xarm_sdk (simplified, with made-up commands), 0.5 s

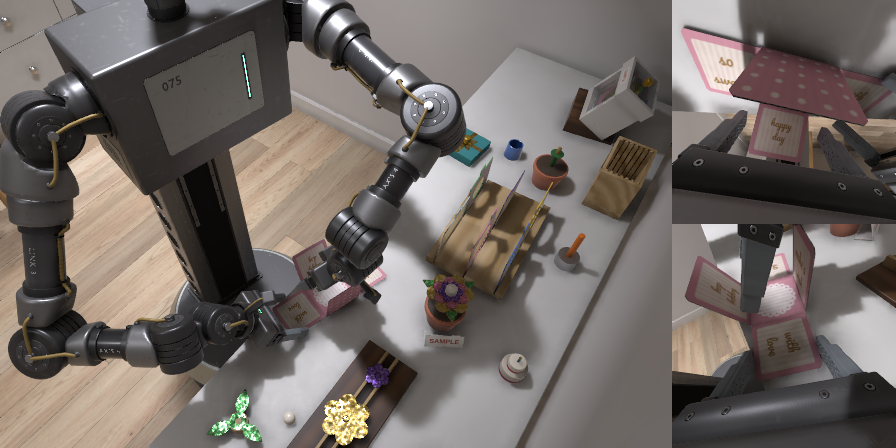R 381 -56 815, 10 74 -66, 99 -14 0, 87. L 372 51 862, -50 5 -86, -10 -99 0, 98. Camera 823 -320 1806, -45 40 -80, 67 74 0
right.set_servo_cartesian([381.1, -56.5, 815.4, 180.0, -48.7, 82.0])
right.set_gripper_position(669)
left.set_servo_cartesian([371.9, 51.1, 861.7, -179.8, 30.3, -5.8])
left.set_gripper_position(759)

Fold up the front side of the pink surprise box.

right.set_servo_cartesian([380.5, -56.5, 812.4, 180.0, -48.2, 81.9])
right.set_gripper_position(625)
left.set_servo_cartesian([321.3, 56.6, 852.0, -179.5, 16.3, -5.3])
